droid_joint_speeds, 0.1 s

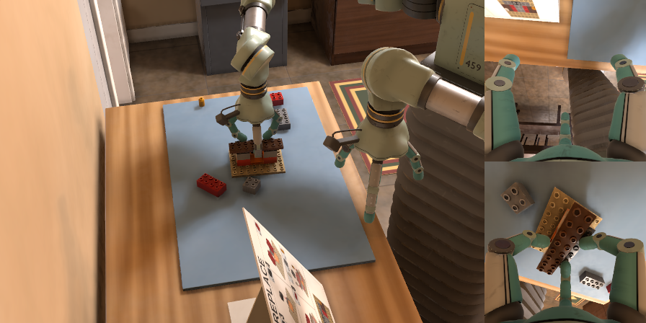R joints 81 72 -95 114 -125 92 -36, 407 -390 58, 2 3 -100, -62 -78 -3, 48, tips 0 -34 134, 26 16 133, -26 16 132. L joints 100 12 -85 90 -121 120 -52, 482 -1 245, 0 0 -100, 0 -100 0, 142, tips 0 82 147, 71 -41 147, -71 -41 147. Torso joints 392. Base. Camera 1209 457 1066, -49 -55 -67, -72 69 -4

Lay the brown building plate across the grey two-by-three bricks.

[0.00, 0.00, 0.00, 0.00, 0.00, 0.00, 0.00, 0.61, 0.000, 0.000, 0.000, 0.022, 0.001, 0.006, -0.010, -0.005, -0.001, 0.00, 0.00, 0.00, 0.00, 0.00, 0.00, 0.00, 0.00, 0.000, 0.000, 0.000, 0.000, 0.000, 0.000, 0.000, 0.000, 0.000, 0.000, 0.000, 0.000, 0.00]
